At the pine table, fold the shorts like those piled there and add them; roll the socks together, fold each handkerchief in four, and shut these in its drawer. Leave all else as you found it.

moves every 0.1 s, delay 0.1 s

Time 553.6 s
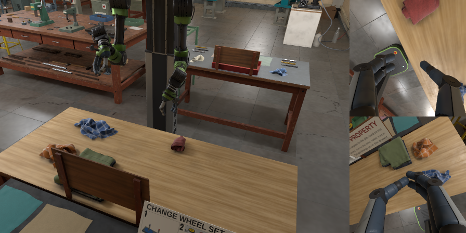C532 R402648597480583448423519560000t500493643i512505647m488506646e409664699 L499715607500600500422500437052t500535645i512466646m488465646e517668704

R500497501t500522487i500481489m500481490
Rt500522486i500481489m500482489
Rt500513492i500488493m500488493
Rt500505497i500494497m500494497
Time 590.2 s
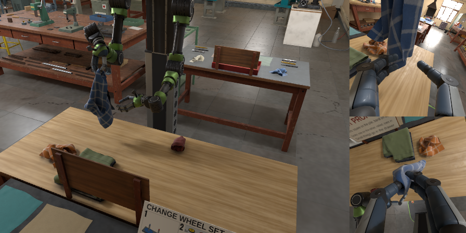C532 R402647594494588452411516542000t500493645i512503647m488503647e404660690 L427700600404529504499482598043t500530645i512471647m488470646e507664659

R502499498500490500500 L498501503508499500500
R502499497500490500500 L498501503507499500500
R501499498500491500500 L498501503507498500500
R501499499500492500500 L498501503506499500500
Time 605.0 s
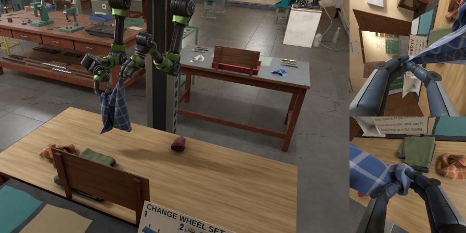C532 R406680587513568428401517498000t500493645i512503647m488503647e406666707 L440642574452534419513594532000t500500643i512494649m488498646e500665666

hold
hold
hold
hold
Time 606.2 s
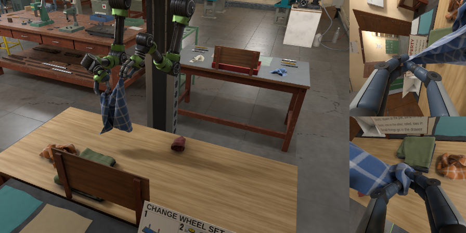C532 R406680587513568428401517498000t500493645i512503647m488503647e406666707 L440642574452534419513594532000t500500643i512494649m488498646e500665666

hold
hold
hold
Rt500526484i500478488m500477487
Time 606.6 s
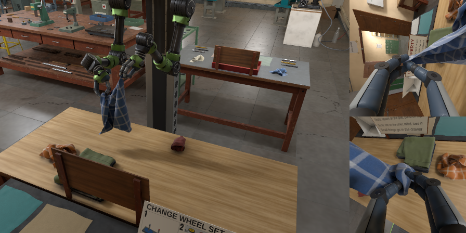C532 R406680587513568428401517498000t500493645i512503647m488503647e406666707 L440642574452534419513594532000t500500643i512494649m488498646e500665666

Rt500512492i500493494m500491493
Rt500486500i500518500m500517500
Rt500472501i500534500m500533499
Rt500467502i500534501m500534500
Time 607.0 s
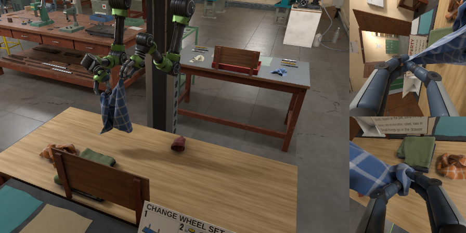C532 R406680587513568428401517498003t500489644i512509646m488509646e406666707 L440642574452534419513594532000t500500643i512494649m488498646e500665666

Rt500477501
Rt500490500i500510500m500510500
Ri500503500m500503500
hold
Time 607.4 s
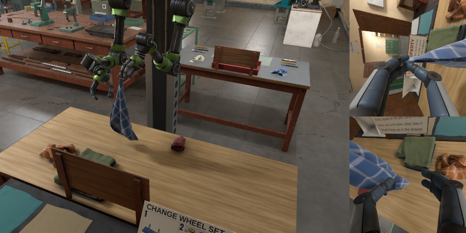C532 R406680587513568428401517498060t500461646i512538647m488538647e406666707 L440642574452534419513594532000t500500643i512494649m488498646e500665666

hold
hold
hold
hold
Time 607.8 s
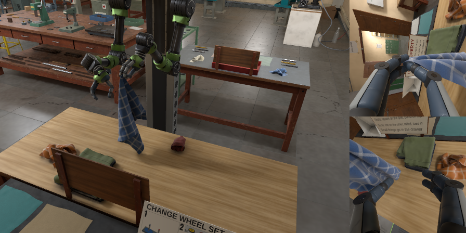C532 R406680587513568428401517498060t500461646i512538647m488538647e406666707 L440642574452534419513594532000t500500643i512494649m488498646e500665666

hold
R500499502
R499496505
R497493508
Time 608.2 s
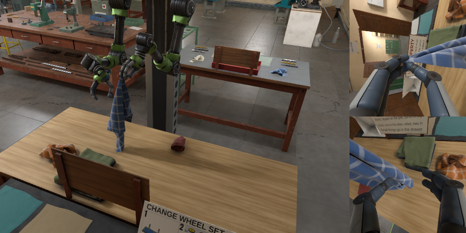C532 R405680587513568428401517498060t500461646i512538647m488538647e406666707 L440642574452534419513594532000t500500643i512494649m488498646e500665666

R495489514
R492485519
R490482525
R488481529498499501500
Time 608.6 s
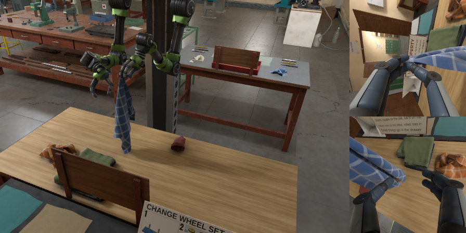C532 R403676592513568428401517498060t500461646i512538647m488538647e407667710 L440642574452534419513594532000t500500643i512494649m488498646e500665666

R489487531496498501500
R490495531492496501500
R491504529489494501500
R493511526486493502500
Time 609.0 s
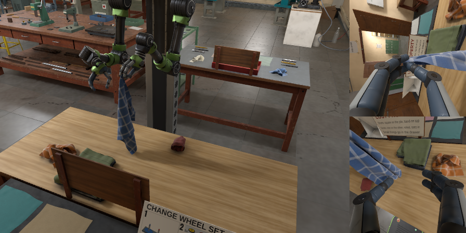C532 R400672602514564424401516494060t500461646i512538647m488538647e408669719 L440642574452534419513594532000t500500643i512494649m488498646e500665666

R495516523484492502500
R499520520483492502500
R505523517483492502500
R512525515484492502500
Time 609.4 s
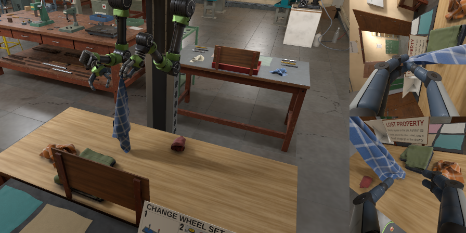C532 R398678610521549415402511482060t500461646i512538647m488538647e413669728 L440642574452534419513594532000t500500643i512494649m488498646e500665666

R519527513485492502500
R523527511486493502500
R524525508488494502500
R522522506491496502500
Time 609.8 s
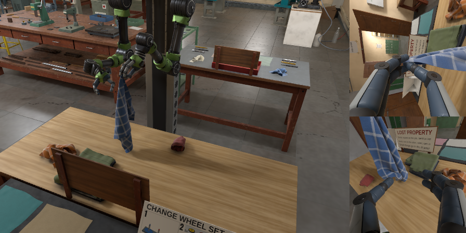C532 R405687613527534410404504472060t500461646i512538647m488538647e416669734 L440642574452534419513594532000t500500643i512494649m488498646e500665666

R517516504494497501500
R513511504496498501500
R508506502
hold
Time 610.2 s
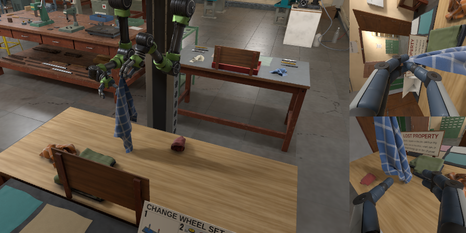C532 R410692614530527409405500469060t500461646i512538647m488538647e417669736 L440642574452534419513594532000t500500643i512494649m488498646e500665666

R501500501
hold
hold
hold
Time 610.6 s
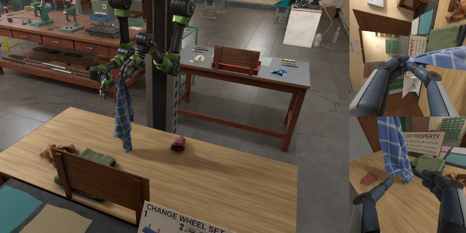C532 R411693615530527409405500469060t500461646i512538647m488538647e417669736 L440642574452534419513594532000t500500643i512494649m488498646e500665666

hold
hold
hold
hold
